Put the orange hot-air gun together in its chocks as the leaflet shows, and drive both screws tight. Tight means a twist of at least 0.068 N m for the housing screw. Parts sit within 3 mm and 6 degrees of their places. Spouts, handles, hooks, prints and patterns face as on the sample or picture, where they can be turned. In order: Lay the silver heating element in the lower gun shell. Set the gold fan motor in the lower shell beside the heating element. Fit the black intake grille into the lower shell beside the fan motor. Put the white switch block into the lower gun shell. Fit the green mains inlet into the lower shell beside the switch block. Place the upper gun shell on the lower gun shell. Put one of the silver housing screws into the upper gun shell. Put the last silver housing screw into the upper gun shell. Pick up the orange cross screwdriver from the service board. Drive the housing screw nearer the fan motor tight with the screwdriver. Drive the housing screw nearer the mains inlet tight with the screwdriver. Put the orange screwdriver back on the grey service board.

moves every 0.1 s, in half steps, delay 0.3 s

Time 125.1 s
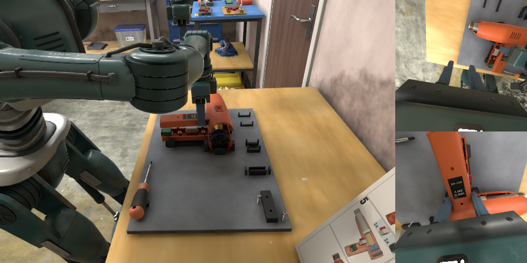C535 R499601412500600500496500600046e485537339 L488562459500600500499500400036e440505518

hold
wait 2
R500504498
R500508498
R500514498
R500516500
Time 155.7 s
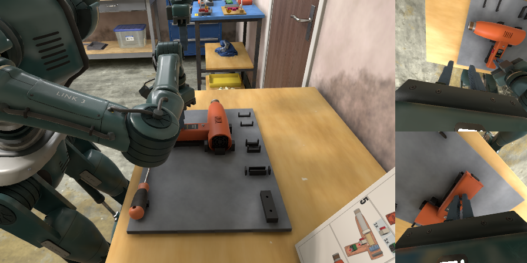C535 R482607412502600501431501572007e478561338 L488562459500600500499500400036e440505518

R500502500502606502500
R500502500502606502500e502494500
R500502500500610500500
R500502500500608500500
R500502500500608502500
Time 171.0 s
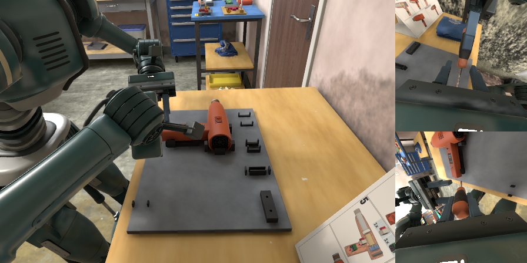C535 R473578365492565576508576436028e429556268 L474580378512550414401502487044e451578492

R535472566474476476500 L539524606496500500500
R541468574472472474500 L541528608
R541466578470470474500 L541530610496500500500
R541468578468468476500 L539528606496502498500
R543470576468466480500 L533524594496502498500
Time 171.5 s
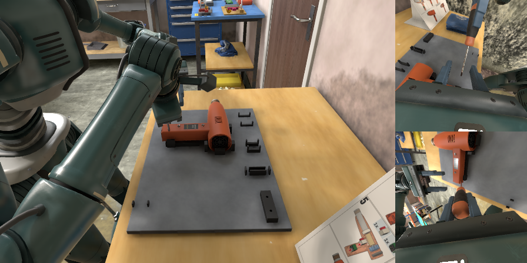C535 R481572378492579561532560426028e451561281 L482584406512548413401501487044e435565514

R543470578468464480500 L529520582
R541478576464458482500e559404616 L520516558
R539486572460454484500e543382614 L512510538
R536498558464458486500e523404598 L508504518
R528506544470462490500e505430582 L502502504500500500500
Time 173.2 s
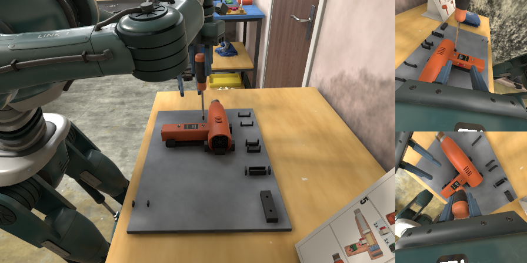C535 R500565413500600501588501452028e485525341 L493591436512544411401502487044e422556523

R498514500
R500516498
R500514498
R500510500
R500508502500506500500
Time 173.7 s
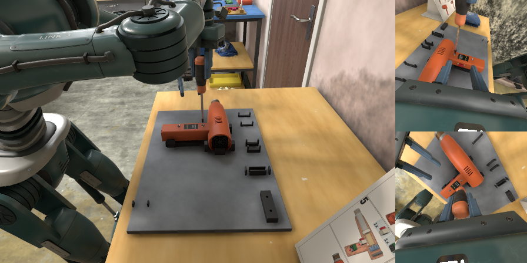C535 R500568413499600500588501453028e485526341 L493591436512544411401502487044e422556523

R500510502500542500500
R500510500500582500500
R500510500500600500500
R500508500500602500500
R500508500500604500500
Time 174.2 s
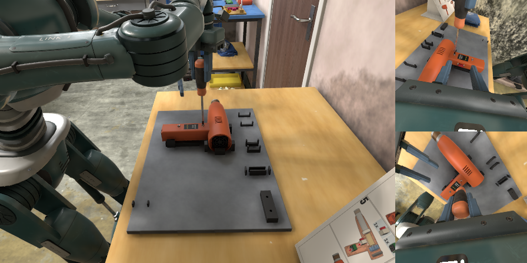C535 R500569413499600500581501441028e485527341 L493591436512544411401502488044e422556523

R500508500500604500500
R500508500500604500500
R500508500500602502500
R500508500500604502500
R500508500500602502500
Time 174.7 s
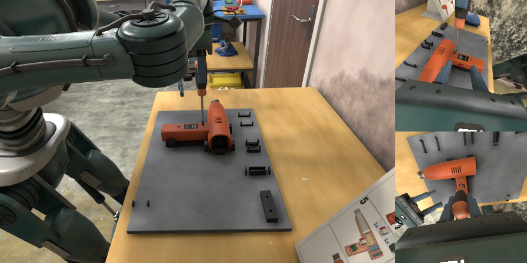C535 R500570413499600501498501400028e485527340 L493591436512544411401502487044e422557523

R500508500500604500500
R500508500498602500500
R500508500500604502500
R500508500500604502500
R500508500500602500500e500508500
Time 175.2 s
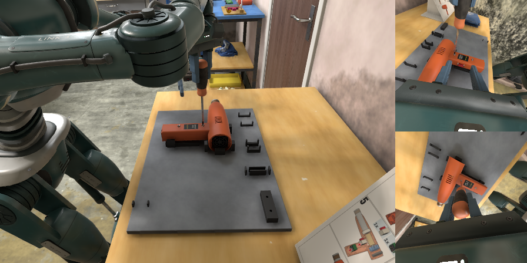C535 R500570413500600501417501445028e485526340 L493591436512544411401502488044e422557523

R498508500500604500500e502510502
R500508500500602502500 Le498500498
R500508500500602502500
R500508500500602502500
R500508500500602500500
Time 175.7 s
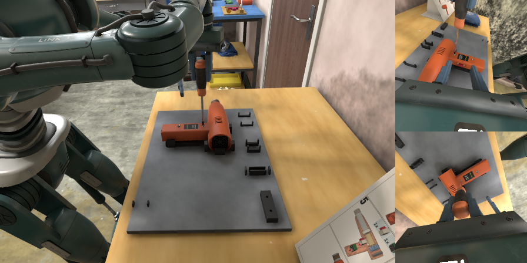C535 R500570413501600501408500538028e485527340 L493591436512544411401502488044e422556523

R498508500500602500500
R500508502500602500500
R500508502500604502500
R500508500500604502500
R500508500500604500500
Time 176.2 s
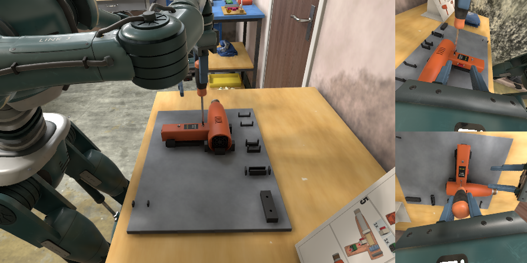C535 R500570413501600500479500598028e485527340 L493591436512544411401502487044e422557523

R498508500500604500500
R500508502500604500500
R500508502500594500500
R500508500500560500500
hold
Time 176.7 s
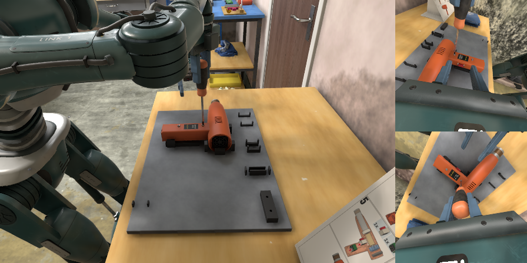C535 R500570413500600499576500565028e485527341 L493591436512544411401502487044e422557523

hold
hold
R500500500
R500494500500494502500
R500492500500456502500
R500494502500414500500
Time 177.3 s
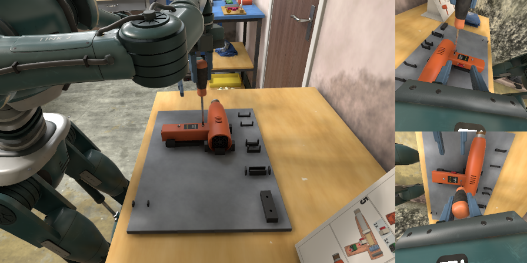C535 R500570413500600499594500534028e485527341 L493591436512544411401502487044e422557523

R500496502502396500500
R500498500502392500500
R500500500500392500500
R500500500500394500500
R500500500500392500500
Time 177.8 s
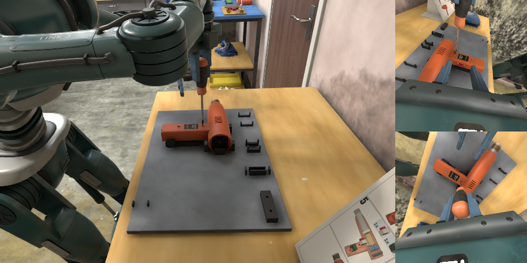C535 R500569413500600499563501577028e485526341 L493591436512544411401502487044e422557523

R500500500502394500500
R500500500502392500500
R500500500500392500500
R500498500500392500500
R500498500500394500500
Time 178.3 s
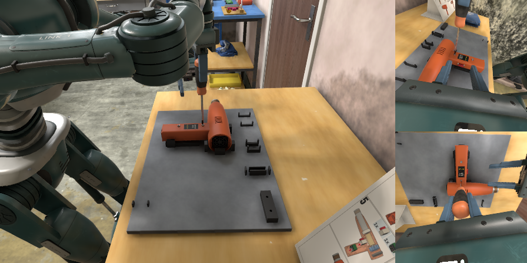C535 R500569413500600500467500594028e485526340 L493591436512544411401502487044e422557523

R500500500500394500500
R500500500500392500500
R500500500500392502500
R500500500500392502500
R500500500500392500500
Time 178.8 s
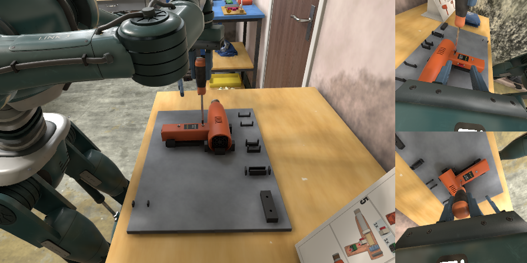C535 R500569413500600501401500511028e485526340 L493591436512544411401502487044e422557523

R500500500502392500500
R500500500500392500500
R500500500500392500500
R500500500500392500500
R500500500500390502500
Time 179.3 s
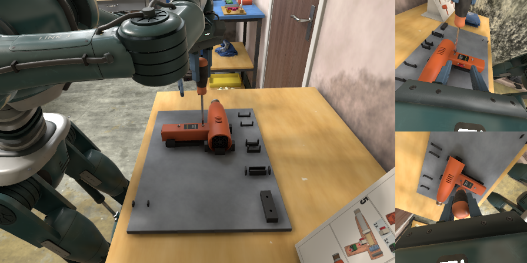C535 R500569413499600501431500427028e485526340 L493591436512544411401502487044e422557523

R498500500500392500500
R500500500500400500500
R500506500500438500500
R500514500500478500500
R500512500
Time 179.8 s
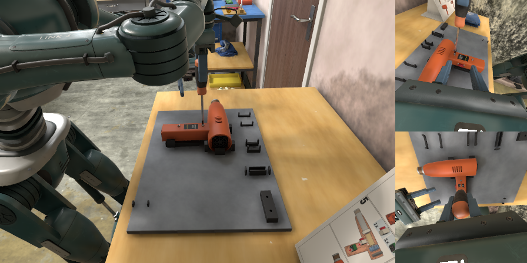C535 R500569413498600500527500404028e485526341 L493591436512544411401502487044e422557523

hold
hold
R500510500500548500500
R500510500500592500500e500512496
R500508500500608500500e500512496
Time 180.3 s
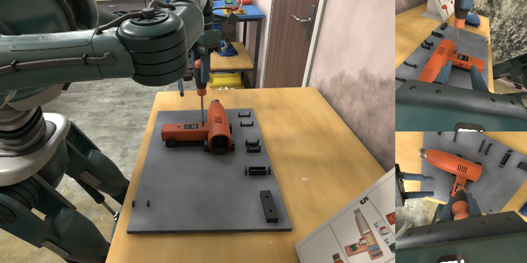C535 R500569413499600500553500415028e485527341 L493591436512544411401502487044e422557523

R500508500500610500500
R500508500500610500500
R500508500500608500500
R500508500500610500500
R500508500500610502500
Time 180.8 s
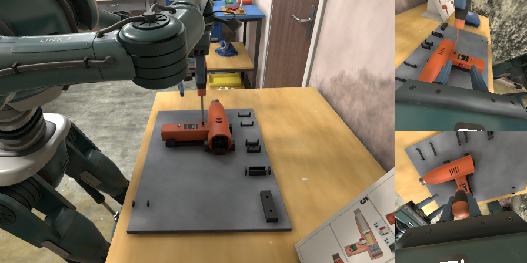C535 R500570413499600500481500402028e485528340 L493591436512544411401502487044e422557523

R500508500500610502500
R500508500500610500500
R500508500500610500500
R500508500500610500500
R500508500500608500500
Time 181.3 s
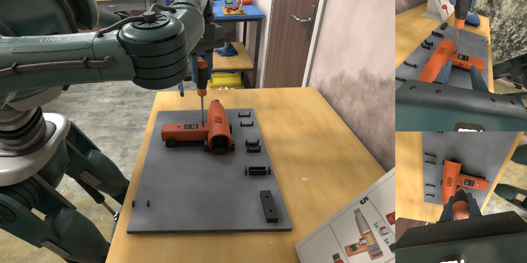C535 R500570413500600501406500465028e485527340 L493591436512544411401502487044e422557523

R500508500500610500500
R500508500500610500500
R500508500500610500500
R500508500500610500500e500512500
R500508500500610500500
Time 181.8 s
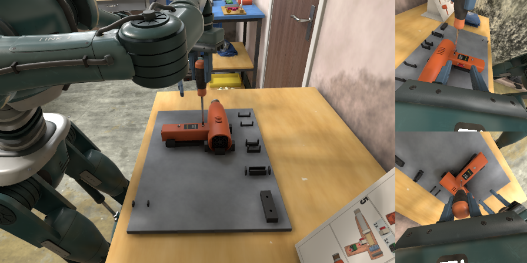C535 R500570413501600500421500561028e485527340 L493591436512544411401502487044e422557523

R500508500500610500500
R500508500502610500500
R498508500502610500500
R500508500500610500500
R500508500500610500500
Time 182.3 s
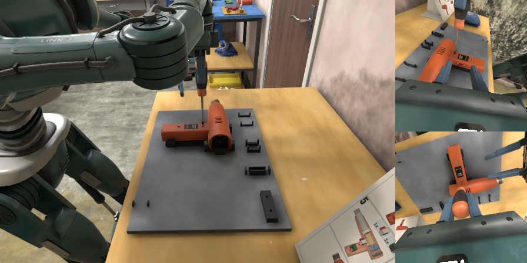C535 R500570413501600499512501599028e485528341 L493591436512544411401502487044e422557523

R500508500500602500500
R500508500500566500500
hold
hold
hold
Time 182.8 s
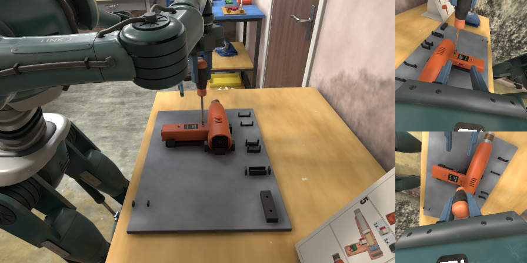C535 R500570413500600499590500544028e485528341 L493591436512544411401502487044e422557523

R500500500
R500494500502494500500
R500492500502456500500
R500494500500416502500
R500498500500396500500
R500500500500392500500
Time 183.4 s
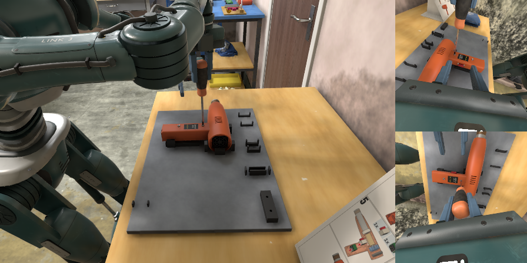C535 R500570413500600499593500537028e485528341 L493591436512544411401502487044e422557523

R500498500500394500500
R500498502500392500500
R500500502502392500500
R500500500502392500500
R500500500500392500500
